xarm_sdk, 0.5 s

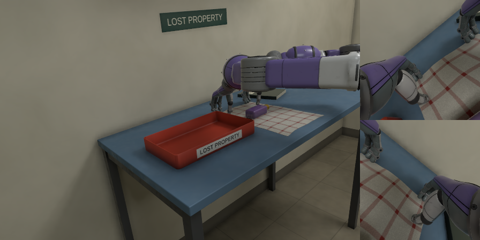R 718 -96 15, 1 0 -100, 100 9 1, 46, tips 15 17 124, 21 77 125, 4 77 125, -12 78 122. L 718 92 15, 1 -1 -100, -100 8 -1, 46, tips 15 -16 125, 21 -77 126, 4 -77 125, -13 -78 122. Base. Camera -60 854 381, 78 -52 -33, -59 -80 -12
right.set_servo_cartesian([718.1, -96.3, 14.9, 179.4, 0.1, 95.1])
right.set_gripper_position(404)
right.move_thumb(14.6, 16.6, 124.3)
right.move_index(21.0, 77.0, 125.2)
right.move_middle(4.0, 77.4, 125.1)
right.move_ring(-12.4, 78.0, 121.7)
left.set_servo_cartesian([718.2, 91.9, 15.2, -179.3, -0.3, -94.8])
left.set_gripper_position(408)
left.move_thumb(14.8, -16.4, 124.6)
left.move_index(20.9, -77.4, 125.7)
left.move_middle(3.9, -77.4, 125.2)
left.move_ring(-12.7, -77.9, 121.7)
base.move(0.0, 0.0, 0.0)

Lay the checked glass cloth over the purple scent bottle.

right.set_servo_cartesian([713.1, -96.3, 9.7, 179.5, 0.1, 95.0])
right.set_gripper_position(147)
right.move_thumb(16.3, 36.6, 121.2)
right.move_index(21.0, 64.9, 124.0)
right.move_middle(4.1, 70.5, 124.8)
right.move_ring(-12.4, 70.1, 121.7)
left.set_servo_cartesian([713.5, 91.5, 9.7, -179.4, -0.2, -94.8])
left.set_gripper_position(140)
left.move_thumb(16.5, -36.5, 120.4)
left.move_index(20.9, -64.2, 123.9)
left.move_middle(3.9, -70.1, 123.9)
left.move_ring(-12.7, -70.1, 121.7)
base.move(0.1, 0.2, 0.0)
